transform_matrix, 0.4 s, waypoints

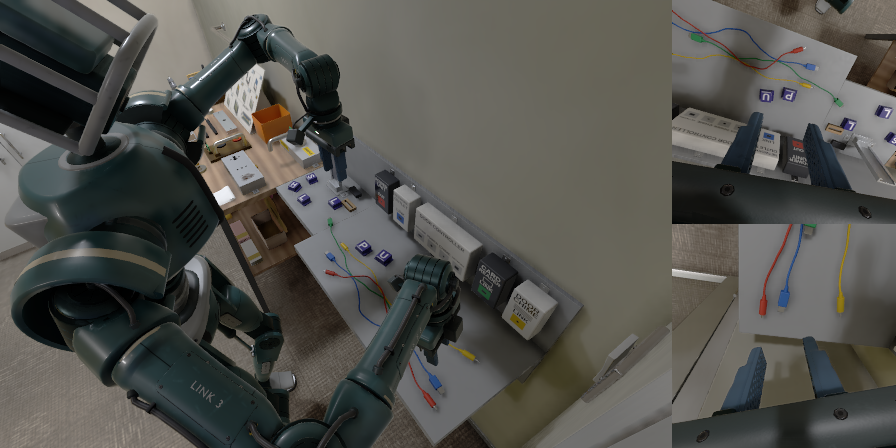R 513 -260 175, 12 -14 -98, 75 66 0, 37. L 403 95 374, 4 2 -100, -43 90 0, 41. Base. Camera 331 -515 821, 7 70 -71, 97 -20 -11
right matrix: -0.651 0.750 0.121 0.513 0.737 0.662 -0.138 -0.260 -0.183 -0.001 -0.983 0.175; gripper: 0.037
left matrix: -0.904 -0.426 0.035 0.403 -0.426 0.905 0.016 0.095 -0.039 -0.001 -0.999 0.374; gripper: 0.041
base: 0.000 0.000 0.000

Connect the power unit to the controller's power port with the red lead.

right matrix: -0.391 0.903 0.180 0.486 0.820 0.430 -0.377 -0.253 -0.418 0.000 -0.908 0.095; gripper: 0.018
left matrix: -0.673 -0.739 0.001 0.402 -0.739 0.673 -0.009 0.086 0.006 -0.007 -1.000 0.319; gripper: 0.027
